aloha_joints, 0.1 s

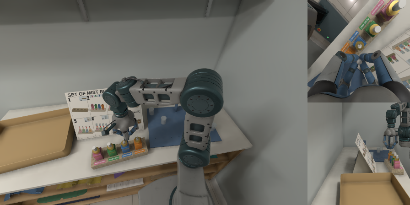R joints 18 -77 1 114 1 65 56, 383 220 166, 1 -1 -100, 100 4 1, 11, tips 0 -14 157, 16 0 157, 0 16 157, -14 0 157. Torso joints 542. Base. Camera 21 149 717, 71 -13 -70, -18 -98 0
[0.311, -1.349, 0.021, 1.983, 0.024, 1.138, 0.981, 0.07, 0.000, -0.014, 0.157, 0.016, 0.000, 0.157, 0.000, 0.016, 0.157, -0.014, 0.000, 0.157, 0.542, 0.000, 0.000, 0.000]

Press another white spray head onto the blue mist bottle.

[0.270, -1.363, 0.018, 1.961, 0.005, 1.166, 1.001, 0.00, 0.000, -0.001, 0.150, -0.004, 0.000, 0.146, 0.000, -0.004, 0.146, 0.007, 0.000, 0.145, 0.542, 0.000, 0.000, 0.000]
